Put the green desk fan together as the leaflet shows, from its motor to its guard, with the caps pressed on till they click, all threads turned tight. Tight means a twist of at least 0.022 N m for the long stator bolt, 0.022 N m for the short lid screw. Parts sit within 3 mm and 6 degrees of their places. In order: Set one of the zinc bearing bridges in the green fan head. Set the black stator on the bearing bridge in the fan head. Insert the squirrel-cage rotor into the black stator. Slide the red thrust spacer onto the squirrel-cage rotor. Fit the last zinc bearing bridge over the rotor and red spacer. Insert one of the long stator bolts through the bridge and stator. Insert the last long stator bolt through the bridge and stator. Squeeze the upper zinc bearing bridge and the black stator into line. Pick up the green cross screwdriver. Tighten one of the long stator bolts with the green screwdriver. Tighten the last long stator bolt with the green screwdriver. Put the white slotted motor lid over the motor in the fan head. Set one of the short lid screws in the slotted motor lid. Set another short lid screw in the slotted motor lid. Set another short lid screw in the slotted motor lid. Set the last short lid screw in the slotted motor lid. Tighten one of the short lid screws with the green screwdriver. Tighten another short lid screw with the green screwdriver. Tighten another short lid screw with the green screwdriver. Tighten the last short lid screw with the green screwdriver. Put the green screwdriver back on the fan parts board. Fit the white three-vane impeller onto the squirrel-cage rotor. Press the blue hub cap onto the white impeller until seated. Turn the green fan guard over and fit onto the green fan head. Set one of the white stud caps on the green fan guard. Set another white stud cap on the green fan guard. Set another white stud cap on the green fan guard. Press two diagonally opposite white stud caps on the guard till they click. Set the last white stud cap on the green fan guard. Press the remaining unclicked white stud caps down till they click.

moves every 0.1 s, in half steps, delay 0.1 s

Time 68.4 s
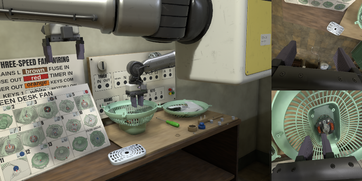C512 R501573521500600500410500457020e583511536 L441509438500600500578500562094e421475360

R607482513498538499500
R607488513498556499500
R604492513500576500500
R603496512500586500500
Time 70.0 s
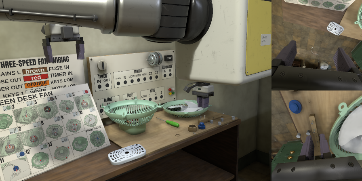C512 R583585532500600500443500582018e657504525 L441509438500600500578500562094e421475360

R509508502
R503502500
hold
hold
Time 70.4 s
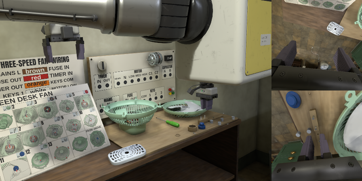C512 R585587532500600500444500583018e657504524 L441509438500600500578500562094e421475360

hold
R499518502
R500536503
R500544500
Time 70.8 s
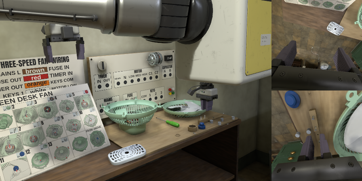C512 R585590533500600500444500583018e656505524 L441509438500600500578500562094e421475360

R501538498
R500522500
hold
hold
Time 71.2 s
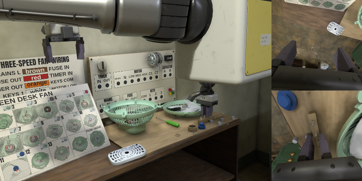C512 R585596532500600500443500582018e655508525 L441509438500600500578500562094e421475360

R500498500500500500482
hold
R500500500
hold
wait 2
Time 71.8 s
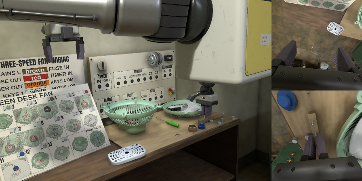C512 R585596532500600500443500583006e655508525 L441509438500600500578500562094e421475360

hold
hold
R500474500
R494448501
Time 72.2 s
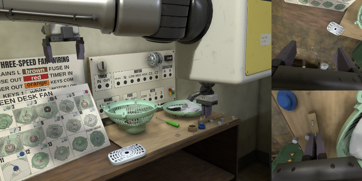C512 R585594532500600500443500582005e655507524 L441509438500600500578500562094e421475360

R470430499
R441424497
R421420496e456494529
R418422497
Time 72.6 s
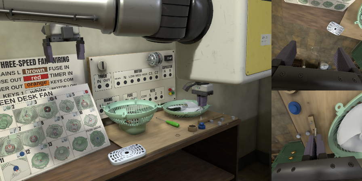C512 R575578532500600500443500583005e652504528 L441509438500600500578500562094e421475360

R418426497
R415432494
R405442494
R397454495
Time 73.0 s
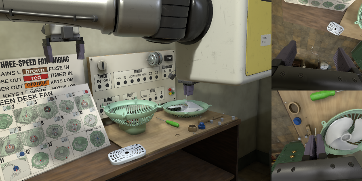C512 R557564531500600500444500583005e637505534 L441509438500600500578500562094e421475360

R393470494
R390484494
R390496494e388508516
R390504494
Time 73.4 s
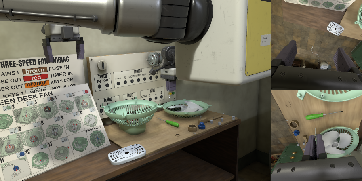C512 R534560530500600500444501583005e615507539 L441509438500600500578500562094e421475360

R390514494
R391526493
R395536494
R400546495
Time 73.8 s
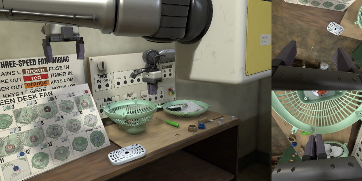C512 R511564528500600500444501583005e592511538 L441509438500600500578500562094e421475360

R403554494
R408558494
R424552496
R446538498
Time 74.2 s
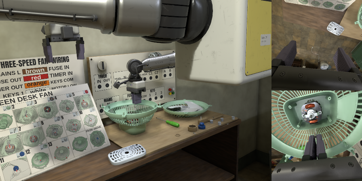C512 R492575527501600500444501583005e572517531 L441509438500600500578500562094e421475360

R470522502
R488512503
hold
R498502499
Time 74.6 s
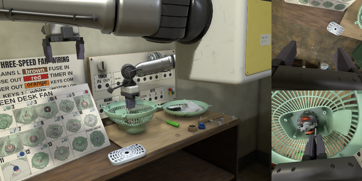C512 R488578527500600500444500583005e568518528 L441509438500600500578500562094e421475360

hold
R500500500
hold
hold
R500500500499500504500
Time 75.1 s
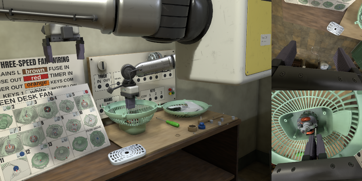C512 R488578527500600500444500583005e568518528 L441509438500600500578500562094e421475360

R501500498501500508500
hold
R500500500500500503500
R499500502
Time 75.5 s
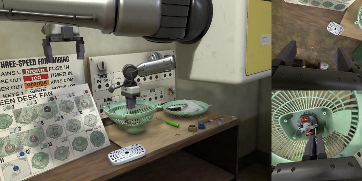C512 R488578527496600500443497582005e570518529 L441510438500600500578500562094e421475360

hold
hold
hold
R500514500
R500526500
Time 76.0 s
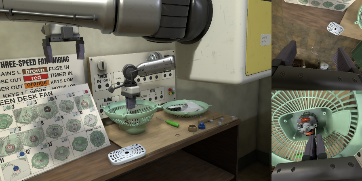C512 R488578527496600500444497582005e570519529 L441509438500600500578500562094e421475360

R501524498
R500512500
hold
hold
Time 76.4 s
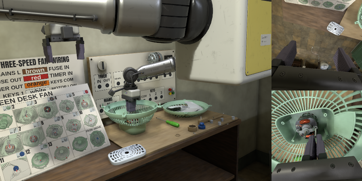C512 R488582527496600500444498583005e570520528 L441509438500600500578500562094e421475360

hold
R500500497500510500500
R501500496500520500500
R501500496500516500500
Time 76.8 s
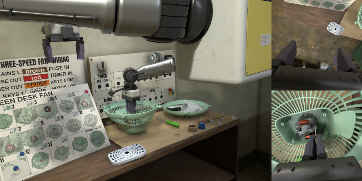C512 R488582527496600500449497586005e570521528 L441509438500600500578500562094e421475360

hold
hold
R499498502500492500500
R499498504500484500500
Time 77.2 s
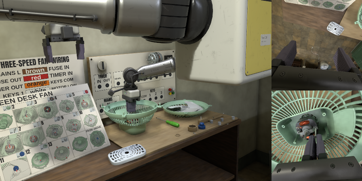C512 R488582527496600501450497587005e570521528 L441509438500600500578500562094e421475360

hold
R500500503500496500500
R500500500
hold
hold
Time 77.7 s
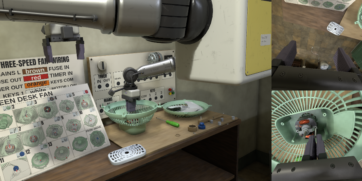C512 R488582527496600500445497584005e570520528 L441509438500600500578500562094e421475360

R500504500
R500506500
R500506500
hold
hold
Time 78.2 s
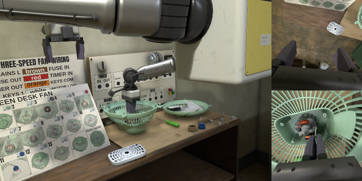C512 R488583527496600500445497584005e570521528 L441509438500600500578500562094e421475360

R500484500
R500468500
R500470500
R500484500
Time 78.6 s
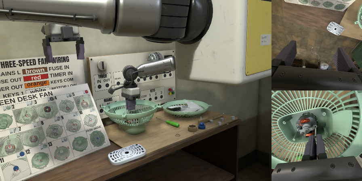C512 R488578527496600500445497584005e570519529 L441509438500600500578500562094e421475360

hold
hold
hold
R500516500500496500500
R500530500500492500500
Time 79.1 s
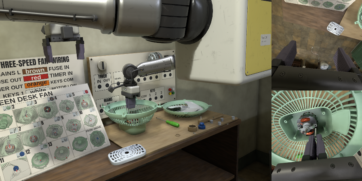C512 R488578527496600500445497584005e570519529 L441509438500600500578500562094e421475360

R500526500
R500512500
hold
hold
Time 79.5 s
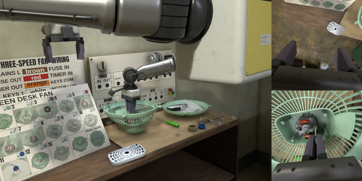C512 R488582527496600500443497582005e570520528 L441509438500600500578500562094e421475360

hold
R501500498
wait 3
R500502500
R500504500
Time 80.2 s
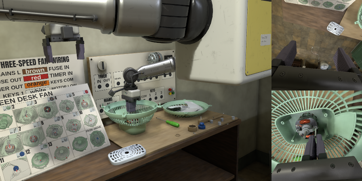C512 R488583527496600500443497582005e570520528 L441509438500600500578500562094e421475360

R500504500
hold
hold
R500484500
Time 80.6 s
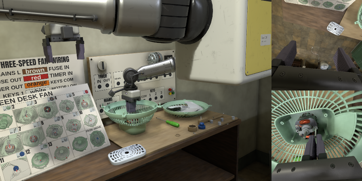C512 R488583527496600500443497582005e570521528 L441509438500600500578500562094e421475360

R500468500
R500470500
R500484500
hold
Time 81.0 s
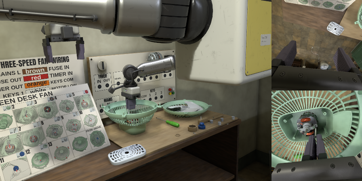C512 R488578527496600500442497582005e570518529 L441509438500600500578500562094e421475360

hold
hold
R499516502
R497530500
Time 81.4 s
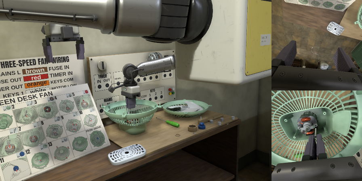C512 R488579527496600500443497582005e570519529 L441509438500600500578500562094e421475360

R498526499
R498512499
hold
hold
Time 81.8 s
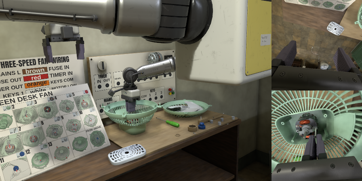C512 R487582527496600500443497582005e569520528 L441509438500600500578500562094e421475360

hold
R501500498500510500500
R502500497500518500500
hold
hold
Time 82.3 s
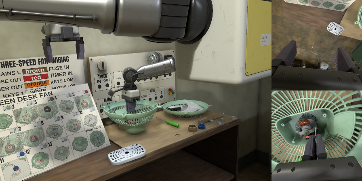C512 R488583526496600501449497586005e570521528 L441509438500600500578500562094e421475360

hold
R500498500500512500500
R501498498500520500500
R501498498500516500500
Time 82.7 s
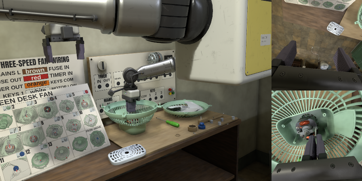C512 R488582526496600501454497589005e570521528 L441509438500600500578500562094e421475360

hold
hold
hold
R500504500
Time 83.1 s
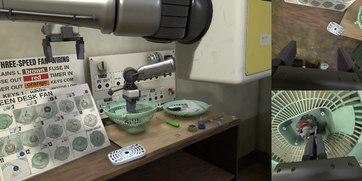C512 R488582526496600501458497591005e570521528 L441509438500600500578500562094e421475360

R500508500
R500508500
hold
hold
